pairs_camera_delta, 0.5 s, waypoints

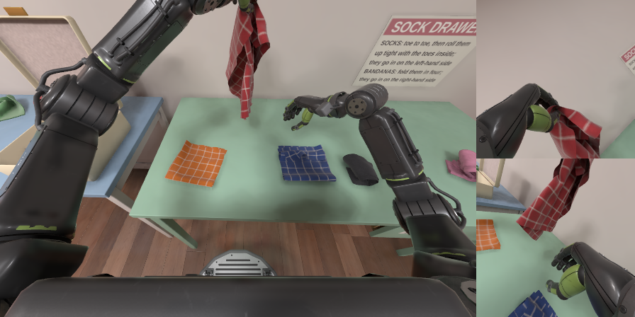R 187 -128 562, -27 46 85, -42 -85 33, 30, tips 15 25 124, 21 69 125, 4 69 125, -13 69 122, -28 72 109. L 32 -386 408, 27 -9 96, -27 95 16, 0, tips 16 -49 120, 20 -61 126, 3 -55 124, -13 -52 122, -28 -54 109. Base. Head 0 52. Camera 719, 0 -61 -79

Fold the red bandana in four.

R: position x=+0 y=+0 z=+0 rotation rx=+0.0 ry=+0.1 rz=+0.0 grip=+1 thumb thumb_x=+0 thumb_y=+1 thumb_z=+0 index index_x=+0 index_y=-1 index_z=+0 middle middle_x=+0 middle_y=+0 middle_z=+0 ring ring_x=+0 ring_y=+0 ring_z=+0 little little_x=+1 little_y=+0 little_z=+0 | L: position x=+7 y=+42 z=-48 rotation rx=+0.5 ry=+2.1 rz=+2.5 thumb thumb_x=+3 thumb_y=-19 thumb_z=-10 index index_x=+0 index_y=+21 index_z=-8 middle middle_x=+1 middle_y=+6 middle_z=-3 ring ring_x=+0 ring_y=+0 ring_z=+0 little little_x=+0 little_y=+0 little_z=+0
